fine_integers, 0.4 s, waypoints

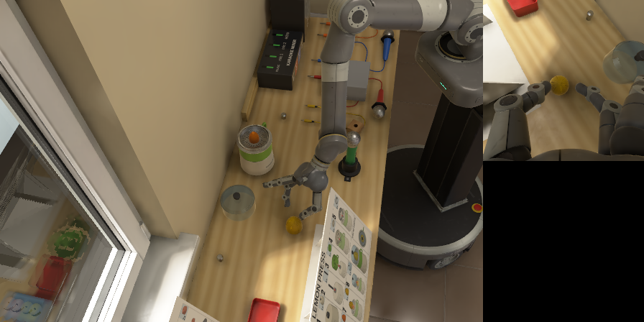R 688 143 103, 57 22 -79, 39 -92 2, 45, tips 0 -35 176, 30 125 157, 0 33 178, -30 125 157. Base. Camera 998 915 1595, -11 -56 -82, -93 34 -11
68844,14256,10339,-28133,-5901,-9710,4502,0,-3527,17568,3034,12476,15698,0,3305,17809,-3034,12485,15675,0,0,0

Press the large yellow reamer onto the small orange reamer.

70070,15435,9263,-27903,-6202,-9706,4499,0,-3536,17561,3034,12409,15664,0,3291,17803,-3034,12480,15681,1,-1,-1
